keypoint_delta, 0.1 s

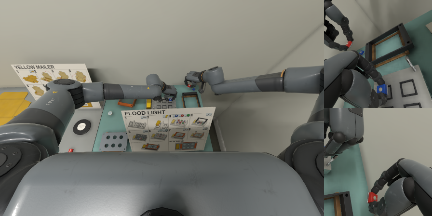R 187 573 486, 10 97 21, -74 -7 67, 6, tips 16 30 124, 25 60 125, 6 45 66, -13 42 59. L 57 632 409, 0 100 0, -93 0 -37, 5, tips 16 -31 123, 25 -60 125, 6 -45 64, -14 -43 56. Base. Head 0 62. Camera 689, 0 88 47, 100 0 0

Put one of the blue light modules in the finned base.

R500500500495499504504500496t502507498i499494497m500500500r500500500 L500505500504500503495500499t503488496i499512495m500500500r500500500 B500500500 E500500
